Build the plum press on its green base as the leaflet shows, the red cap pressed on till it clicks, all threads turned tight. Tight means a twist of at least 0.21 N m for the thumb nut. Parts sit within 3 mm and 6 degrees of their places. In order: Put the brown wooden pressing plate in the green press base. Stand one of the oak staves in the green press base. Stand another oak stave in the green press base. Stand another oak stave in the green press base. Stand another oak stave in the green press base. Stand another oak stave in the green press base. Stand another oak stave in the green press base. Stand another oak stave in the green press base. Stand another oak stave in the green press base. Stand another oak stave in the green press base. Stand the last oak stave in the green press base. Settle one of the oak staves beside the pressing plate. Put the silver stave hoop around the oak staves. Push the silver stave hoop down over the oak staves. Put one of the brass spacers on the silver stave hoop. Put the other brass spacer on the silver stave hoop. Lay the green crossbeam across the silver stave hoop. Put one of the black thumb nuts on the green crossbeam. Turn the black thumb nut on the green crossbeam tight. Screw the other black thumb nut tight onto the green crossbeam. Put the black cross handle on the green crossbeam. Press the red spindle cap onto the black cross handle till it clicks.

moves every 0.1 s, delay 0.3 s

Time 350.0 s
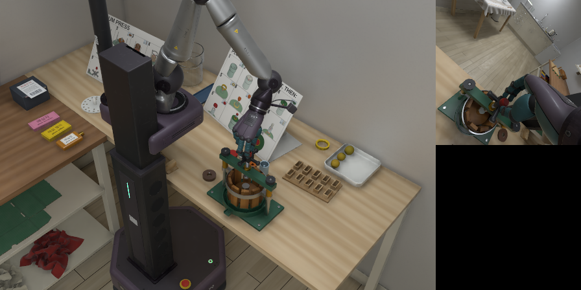C543 R529785544495600502445499417023t516527625i524565626m505564626r490542556l478542551e492666590

Rt500502500l500499504
Ri500498500r500500502l501499504
Rr500500502
Rr500500502
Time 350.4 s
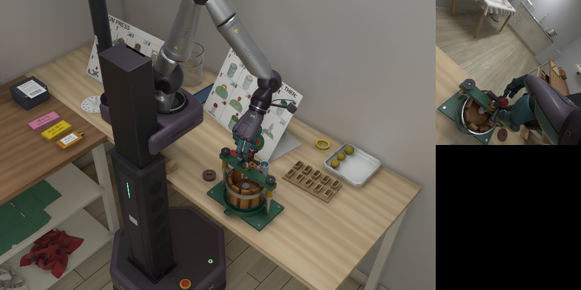C543 R529785545495600502445499417037t515521624i523573625m506572625r490540562l479539556e492666590

Rr500500502l500500501
Rr500500502
Rr500500502
R499492500
R499477500
R504460500
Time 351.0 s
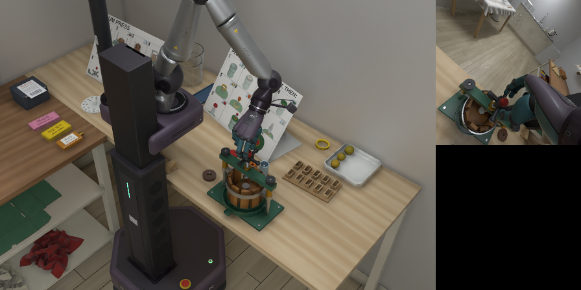C543 R529785545495600502445499417036t515521624i524572626m506572625r490540565l478539559e492666590

R512446500
R525442500
R540446501
R541459501e508502497
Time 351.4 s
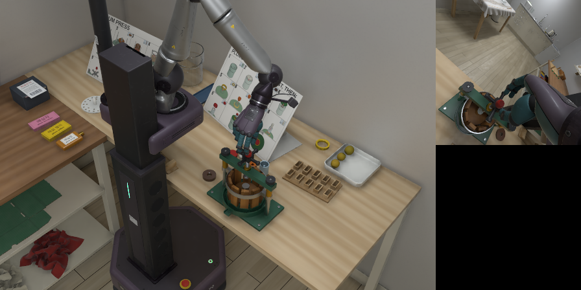C543 R530775544495600501445499417036t515521624i524572626m506572625r490540566l478539559e485664591

R530475502
hold
hold
hold
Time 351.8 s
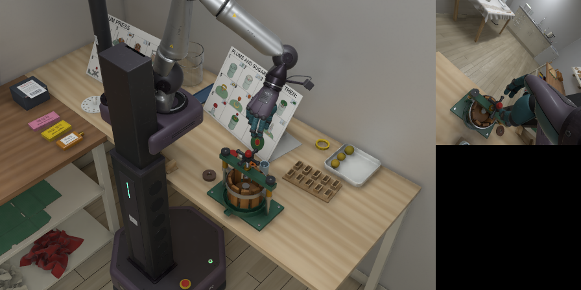C543 R541761545495600502445499417036t515521624i524572626m506572625r490540566l478539559e485664591

R500500500
hold
hold
hold
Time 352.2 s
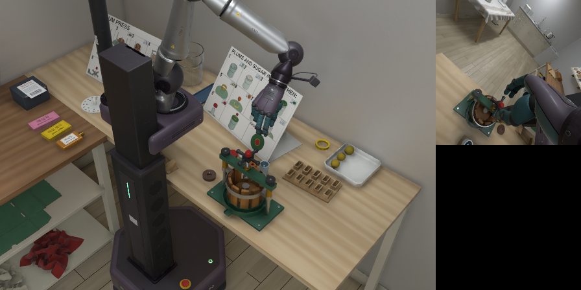C543 R543760545495600502445499417036t515521624i524572626m506572625r490540566l478539559e485664591

hold
hold
hold
hold
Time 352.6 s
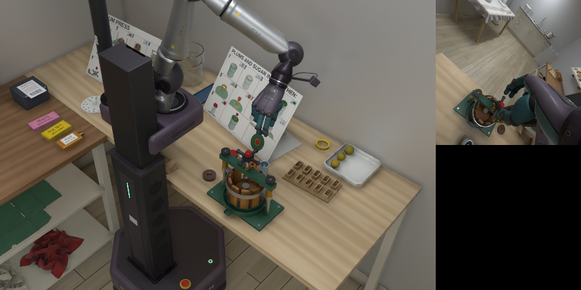C543 R543760545495600502445499417036t515521624i524572626m506572625r490540566l478539559e485664591

hold
hold
hold
hold
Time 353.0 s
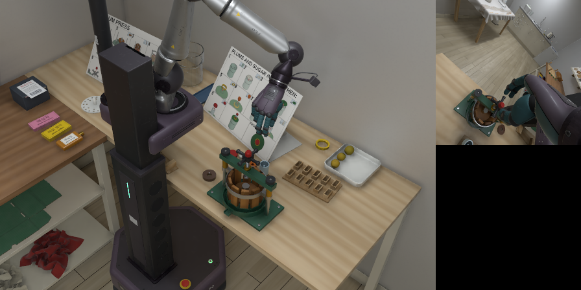C543 R543760545495600502445499417036t515521624i524572626m506572625r490540566l478539559e485664591

done
